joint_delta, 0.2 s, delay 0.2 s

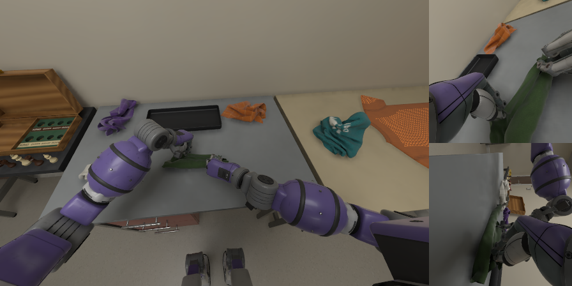R joints 33 45 -62 124 -21 -31 -4, 405 -34 851, 82 1 -57, 9 98 14, 0, tips 16 40 125, 26 47 125, 8 50 127, -10 43 55. L joints 44 28 -38 108 32 -74 10, 463 82 831, -7 5 -100, -83 56 9, 0, tips 13 -41 125, 26 -46 124, 6 -51 126, -10 -43 55. Torso joints 465. Base. Head -5 55. Camera 143 -6 1341, 57 -5 -82, -9 -100 0

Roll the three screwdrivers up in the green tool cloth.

R499500501501499499500500t502528487i494490495m496486492r500500500 L414547521620413577530500t505468485i494510495m499516491r500501501 B500500500
